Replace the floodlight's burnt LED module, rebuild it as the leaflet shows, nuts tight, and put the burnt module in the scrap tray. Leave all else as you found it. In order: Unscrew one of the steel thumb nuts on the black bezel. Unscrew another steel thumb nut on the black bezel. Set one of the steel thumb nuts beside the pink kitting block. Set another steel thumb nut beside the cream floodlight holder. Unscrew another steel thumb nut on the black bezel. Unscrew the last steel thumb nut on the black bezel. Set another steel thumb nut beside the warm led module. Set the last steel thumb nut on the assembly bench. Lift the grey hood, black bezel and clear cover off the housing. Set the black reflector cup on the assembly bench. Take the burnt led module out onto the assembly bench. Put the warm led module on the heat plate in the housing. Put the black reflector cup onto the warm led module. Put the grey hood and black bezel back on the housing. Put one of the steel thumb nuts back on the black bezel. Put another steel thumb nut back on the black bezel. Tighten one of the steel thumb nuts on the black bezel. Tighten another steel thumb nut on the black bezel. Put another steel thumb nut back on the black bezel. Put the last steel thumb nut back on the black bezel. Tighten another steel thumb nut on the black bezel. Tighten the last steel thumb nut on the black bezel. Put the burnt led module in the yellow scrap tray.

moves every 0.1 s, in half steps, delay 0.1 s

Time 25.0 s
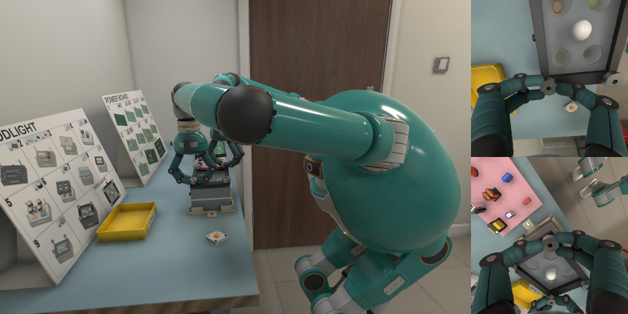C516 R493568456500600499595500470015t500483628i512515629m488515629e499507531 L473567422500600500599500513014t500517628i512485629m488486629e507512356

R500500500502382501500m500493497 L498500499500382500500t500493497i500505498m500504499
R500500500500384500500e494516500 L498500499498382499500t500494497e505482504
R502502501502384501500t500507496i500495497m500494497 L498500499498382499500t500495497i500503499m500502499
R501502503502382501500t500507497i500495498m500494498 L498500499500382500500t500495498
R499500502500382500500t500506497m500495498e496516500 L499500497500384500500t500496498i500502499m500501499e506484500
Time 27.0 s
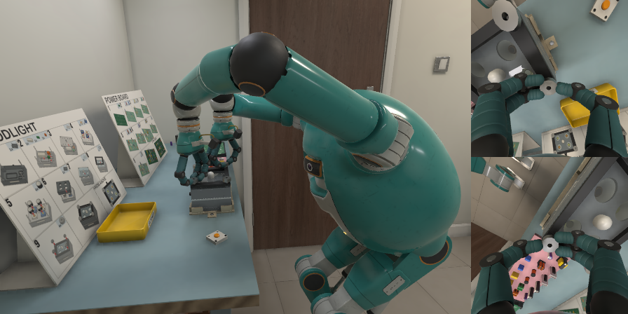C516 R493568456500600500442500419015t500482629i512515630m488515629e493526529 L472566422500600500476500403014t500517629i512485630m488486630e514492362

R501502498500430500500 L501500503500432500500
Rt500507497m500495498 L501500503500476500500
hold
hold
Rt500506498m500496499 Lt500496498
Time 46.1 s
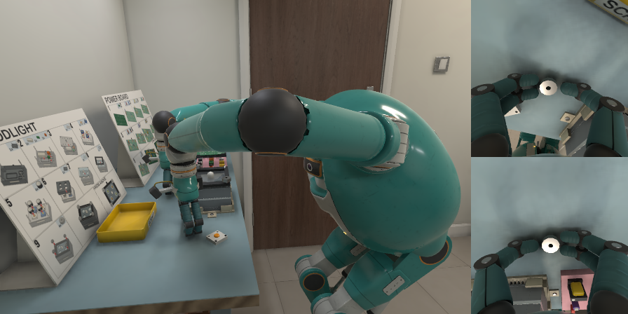C516 R447589461500600500503500600030t500476629i512523631m488522630e491529521 L471588399500600500466500594030t500524630i512477631m488477631e515514341

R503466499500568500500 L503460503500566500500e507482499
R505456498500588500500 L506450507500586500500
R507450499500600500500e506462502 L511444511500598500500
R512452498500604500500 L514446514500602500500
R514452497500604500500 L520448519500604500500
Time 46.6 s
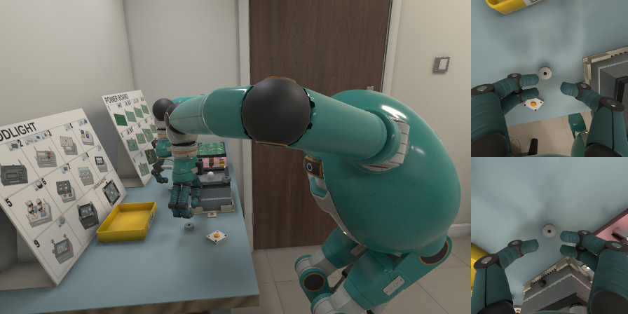C516 R449578460500600500575500566030t500476629i512523631m488522630e492522522 L473574402500600500543500590030t500524630i512477631m488477631e517510341

R519454495498604499500 L524452525500604500500e501484507
R525456493498606499500 L528458531500604500500e498486510
R529460492501606498500 L533464535500606500500e495490511
R533464492501606498500 L539472537500606500500e492494514
R539470490500606500500 L541478538500604500500e491494516
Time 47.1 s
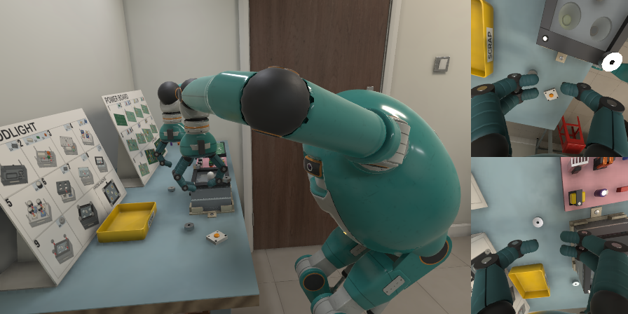C516 R456566458500600500597500474030t500476629i512523631m488522630e494514523 L481564410499600500599501513030t500524630i512477631m488477631e516507344

R543476490500606500500 L542484541501604498500e489498517
R546482489498606499500 L541488543501604498500e485502520
R543488490498602499500 L538492539500598500500e485504522
R543492490499594497500 L535494536500588500500e485504520
R533496492501572498500 L527498528501570498500e488502519
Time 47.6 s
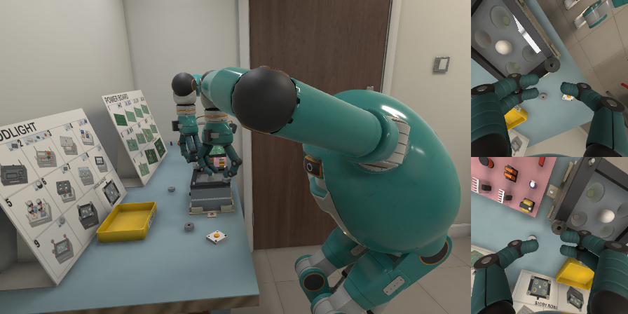C516 R468562455499600500535500406030t500476629i512523631m488522630e496508525 L492560421500600500570500429030t500524630i512477631m488477631e512507349

R522500494501550498500 L520500519501548498500e489506515
R510500496500526500500 L509500510500524500500e496502505
L503500503e500498500
hold
L500500500500500500500
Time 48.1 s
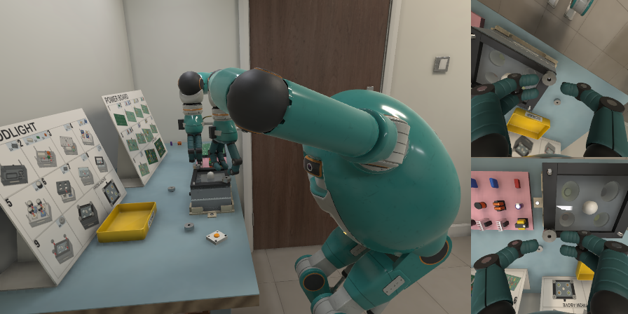C516 R471561455499600500513500401030t500476629i512523631m488522630e497506525 L495560424500600500552500415030t500524630i512477631m488477631e511507351

R499504502498502499500t500502500 L500502500500502500500t500498500
R499514502498512499500t500504499i500498499m500498499 L500510500500516500500t500496498i500502499m500502499
R499524502500522500500t500501500i500499500m500500501 L500522500500528500500t500498500i500502500m500502500
R499530502500518500500t500503499i500498499m500498499 L499530497500524500500t500497499i500502499m500502499
R500530500500510500500t500504499i500496499m500497499 L499530497500514500500t500495499i500504499m500504499
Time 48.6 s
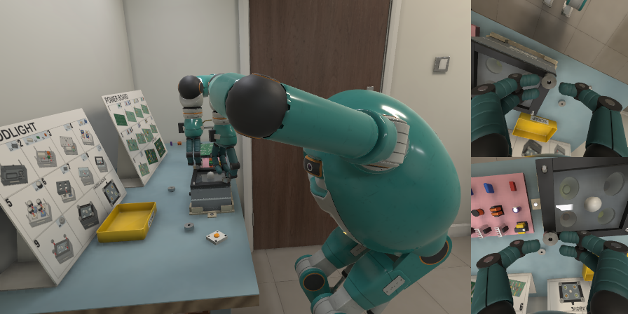C516 R470566455500600500501500400027t500478629i512522630m488522631e496508526 L495564423500600500539500408026t500522629i512479630m488478630e510510351

R500518500t500507498i500495498m500495498 L500520500t500493497i500505498m500506498
Rt500498502i500500501m500500501 Lt500502501i500500501m500500501
Rt500496502i500502501
Rt500495502 Lt500506502
Rt500503500i500496500m500496500 Lt500498501i500504501m500504501
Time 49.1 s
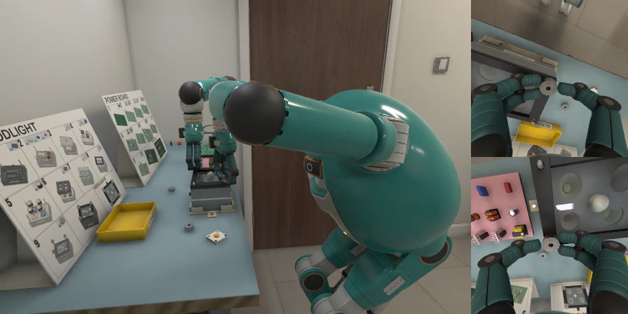C516 R471568455500600500499500400025t500478630i512520630m488520631e496509526 L495567423500600500537500407024t500522629i512480630m488480631e510512351

Rt500506500m500495500 Lt500495500i500505500m500505500
Ri500495500m500495500 L500500500500498500500t500494500i500505500m500505500
R500500500500498500500t500501500i500496500m500496500 Lt500495500i500504500m500504500
R500500500500492500500t500504497i500497498m500496498 L500500500500494500500t500499499i500502499m500503499
R500502500500478500500t500510493i500492495m500492495 L500500500500478500500t500493495i500506496m500507496
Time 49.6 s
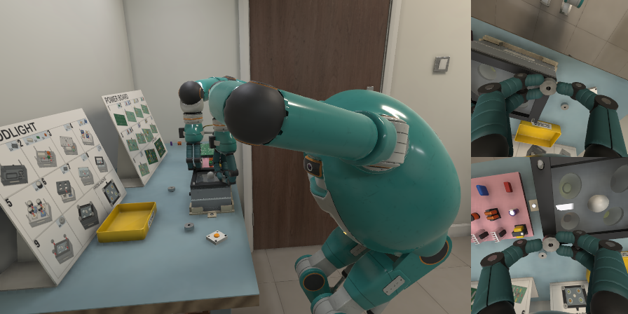C516 R470568455500600500502500400018t500482630i512516631m488516631e496509526 L495567423500600500539500408016t500518630i512484631m488484631e510512351

R500502500500462500500t500515490i500489493m500489493 L500500500500460500500t500488491i500510493m500511493
R500500500500440500500t500513492i500490495 L500500500500440500500i500510494m500510494e504488500
R502498501500418500500t500514493i500489495m500489495 L500498500500420500500t500491495i500508497m500508497
R502498501502400501500t500513493 L500496500500400500500
R503498499502390501500 L498496499500390500500t500492496e508476501
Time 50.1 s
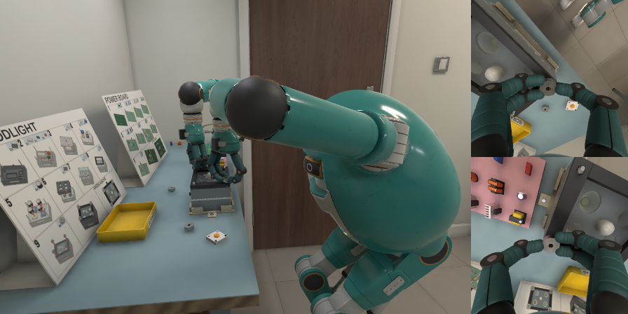C516 R470569455500600500561500421014t500484628i512515629m488516630e495512526 L495567423500600500586500449013t500516629i512486630m488486630e511509351

R501498498500384500500 L498498499500384500500
R500498500500382500500e498506499 L498498499500382500500t500491495
R502498501502380501500 L498498499500382500500
R502500501502382501500 L498498499500382500500e507480505
R502500501500382500500 L498500499500382500500
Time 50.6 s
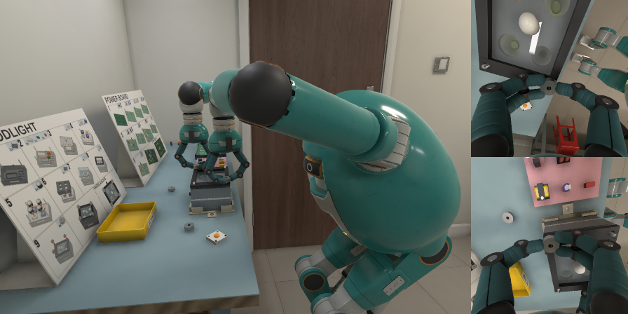C516 R470569455500600500598500519014t500484629i512514629m488515630e494515526 L495567424500600500585500553013t500517629i512486630m488486630e513504351

R502498501500382500500t500512493i500491496 L499500497500382500500t500492496i500506497m500506497e510476502
R502500501500384500500i500492496 L499498497501382498500m500505497
R501500503500382500500m500490495 L499500497501382498500i500505498
R501500503502382501500i500492496 L501500498498382499500t500492496e508478506
R501500503502382501500t500511493 L501500498498382499500
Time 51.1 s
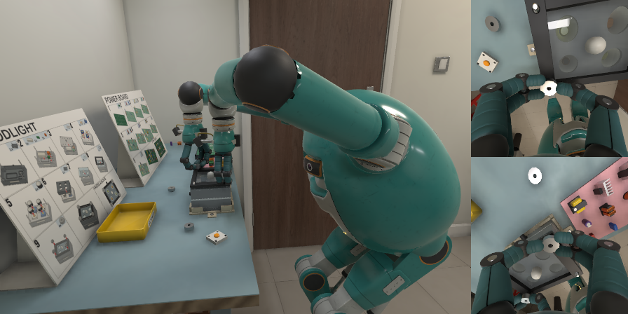C516 R471568454500600500528500596014t500484629i512514629m488515630e493519525 L495567424500600500491500600013t500517629i512486630m488486630e515498353

R501500503500382500500 L501500498498382499500m500505498e510476506
R498500504500382500500e499506502 L501500498500382500500t500493496
R498500504500382500500 L501500498500384500500
R498500504500382500500 L501500498501382498500e512476507
R497500501500382500500 L501500498499382497500
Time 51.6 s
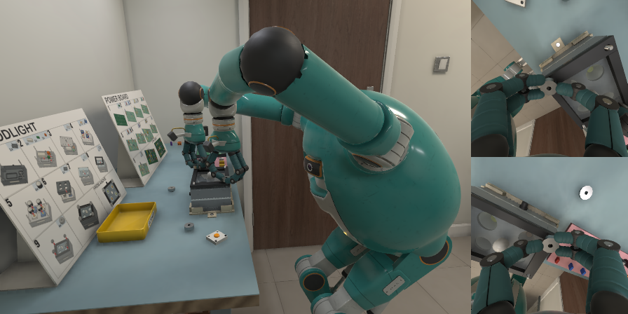C516 R471568454500600500426500568014t500483629i512514629m488515630e493521525 L494567424500600500407500537014t500517629i512486630m488486630e518492355

R497500501499384502500 L503500499498382499500
R497500501500384500500e499504502 L503500499498384499500e513472512
R497500501500382500500 L503500499500384500500
R497500501500384500500 L502500501500384500500e503492503
R497500501500386500500 L500500500500386500500
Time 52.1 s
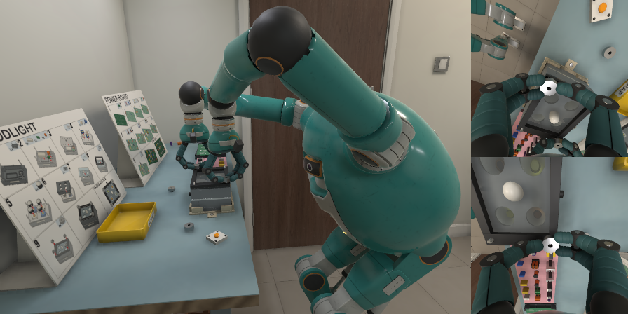C516 R471568455500600500406500465014t500483628i512514629m488515630e492523525 L495567424500600500425500434014t500517629i512486630m488486630e520486357

R498500499500386500500 L500500500500386500500
R498500499500390500500 L500500500500390500500
R498500499500426500500 L500500500500426500500
R499500497500470500500 L500500500500470500500
Lt500495497i500504498m500503498
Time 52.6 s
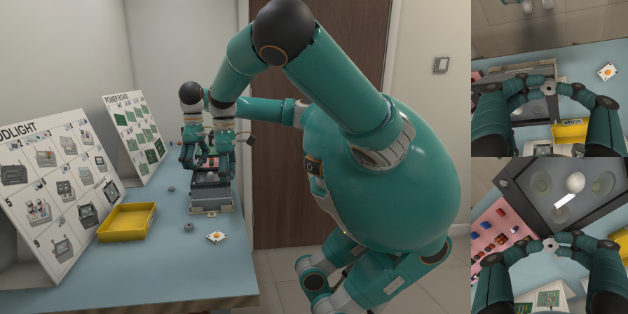C516 R471568455500600500456500410014t500483629i512514629m488515630e492525525 L495567424500600500490500400014t500517629i512486630m488486630e522483359

hold
Rt500510495i500493497m500492496 Lt500496498i500503498
R499500497500504500500t500504498i500497499m500497499 L500500500500502500500t500498499i500501499m500501499
R499500497500506500500t500499500i500501500m500501500 L500500500500506500500t500501500i500499500m500499500
R499500497500512500500t500498500i500502500m500502500 L500500500500512500500t500502500i500498500m500498500e492516493
R500500500500524500500t500497500i500504500m500503500 L500500500500522500500t500503500i500497500m500497500
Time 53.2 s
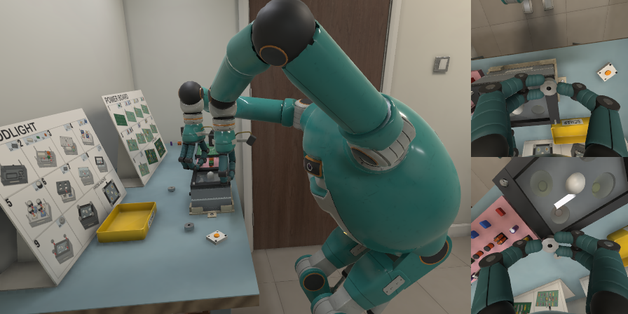C516 R471568455500600500452500412018t500481629i512515630m488516630e492525525 L495567424500600500486500401017t500519629i512485630m488485631e521484358

R500500500500558500500m500503500 L500500500500556500500t500504500i500496500m500496500e481538483
R500500500500596500500e502486501 L500500500500594500500m500496500
R500500500500614500500i500502500 L498502499500610500500
R500500500500618500500i500502500m500501500 L500500500500614500500t500499500i500498500m500498500
R500500500500618500500 L500500500500614500500t500499500
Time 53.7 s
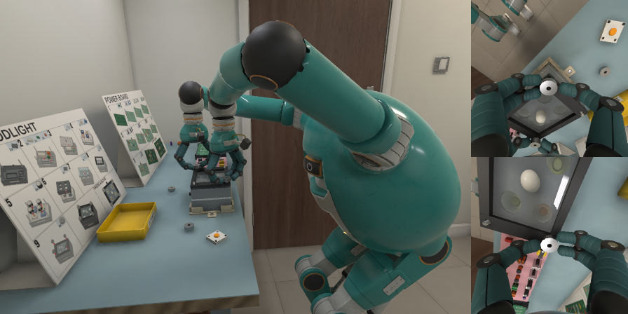C516 R471568455500600500403500477023t500479629i512519630m488519630e492523525 L495567424500600500418500443025t500522629i512481630m488480631e517493354

R500500500498616499500m500501500 L500500500500614500500
R500500500498616499500i500501501 L500500500500614500500e492520494
R500500500500618500500e501486503 L499500502502614501500
R500500500500620500500 L499500502502616501500
R500500500500618500500 L500500500500616500500
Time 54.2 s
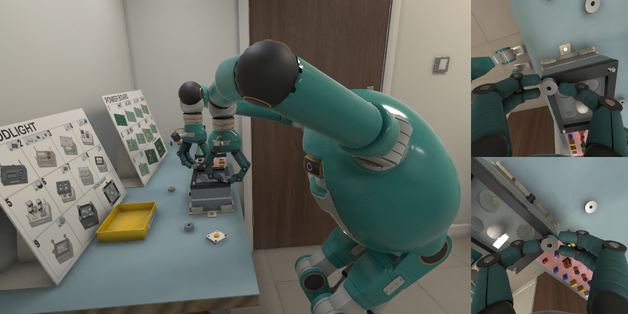C516 R471568455500600500436500576024t500479629i512520631m488520630e493521525 L495567424500600500410500544024t500521629i512480630m488480631e514499352

R500500500500618500500 L500500500500616500500e493520495
R500498500500616500500e504484502 L500500500500614500500
R500500500500616500500 L500500500502612501500
R500500500500618500500 L500500500502614501500
R500500500498618499500 L500502500500614500500e494516498
